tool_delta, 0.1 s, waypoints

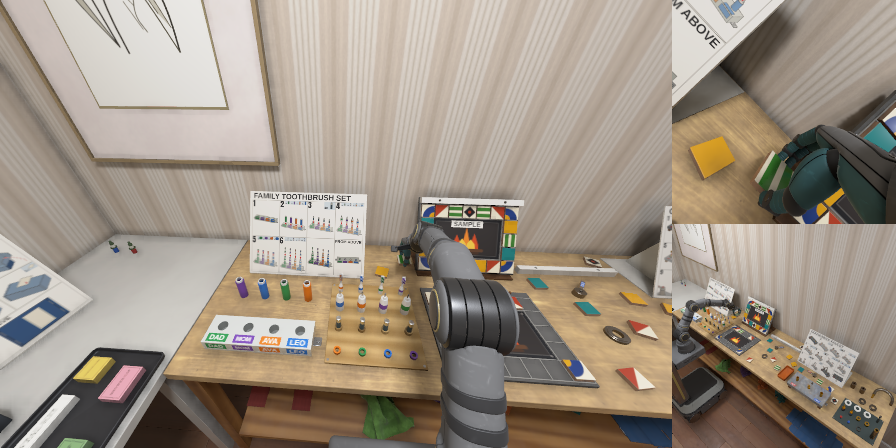R 238 536 585, 0 100 2, 10 -2 99, 39, tips 13 14 105, 18 65 106, 3 65 105. Base. Camera 615, 0 55 83, 100 0 0

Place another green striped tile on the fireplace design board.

R495451459501499501486t501519497i500487498m500494499 B500501500
